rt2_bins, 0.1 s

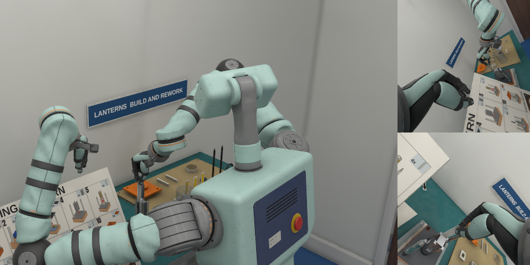R 451 -39 183, 7 -1 -100, 99 -7 7, 0, tips 13 35 104, 14 45 105, 5 37 55. L 426 200 324, 10 -14 -99, -58 80 -17, 9, tips 13 -29 105, 18 -50 105, 4 -50 106. Base. Camera -573 1013 957, 57 -73 -39, -78 -63 5

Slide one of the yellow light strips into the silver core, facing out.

0 128 128 123 128 128 128 255 128 128 128 128 128 128 128 128 128 128 128 128 128 128 128 229 128 128 128 128 128 128 128 128 128 128 128 128
